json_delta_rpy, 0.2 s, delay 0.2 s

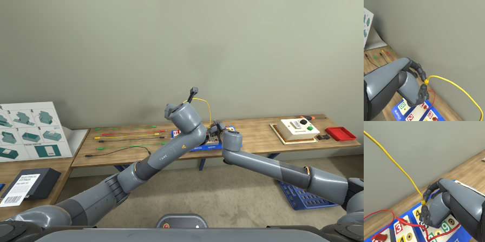R 568 -157 65, 42 59 -69, 72 -68 -15, 0, tips 17 34 108, 25 55 109, 6 45 63, -14 43 56. L 546 2 228, 59 -41 -70, -43 -89 16, 0, tips 17 -36 108, 25 -56 109, 6 -45 64, -14 -43 56. Base. Head 0 48. Camera 129 0 624, 67 0 -74, 0 -100 0

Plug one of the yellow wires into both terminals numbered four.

{"right": {"position": {"x": -0.1, "y": -0.1, "z": -1.4}}}
